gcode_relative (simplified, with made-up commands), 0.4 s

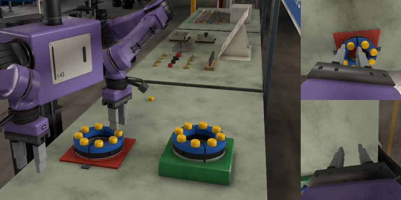R 393 -415 114, 0 0 -100, -96 -26 0, 44. L 391 -74 94, 0 0 -100, 7 -100 0, 35. Base. Camera 1086 -916 595, -52 77 -36, 83 56 0

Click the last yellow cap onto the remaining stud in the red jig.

T2 G91 G1 X0.0 Y0.0 Z12.2
